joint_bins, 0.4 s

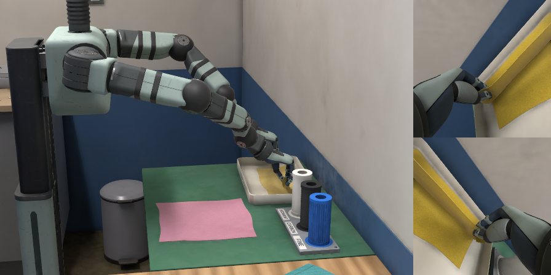R joints 79 16 65 66 26 36 -48, 656 -93 51, 20 0 -98, 98 0 20, 0, tips 12 34 104, 18 42 105, 4 40 106, -10 38 102. L joints 89 12 44 68 24 29 -30, 656 115 52, 20 0 -98, -98 -1 -20, 0, tips 13 -33 105, 19 -42 105, 5 -40 106, -10 -38 102. Torso joints 808. Base. Camera 204 -1892 780, 11 95 -30, 99 -12 -1

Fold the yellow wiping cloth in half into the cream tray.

126 128 127 130 128 130 129 0 128 128 128 128 128 128 128 128 128 128 128 128 126 129 127 130 126 129 129 0 128 128 128 128 128 128 128 128 128 128 128 128 128 128 128 128
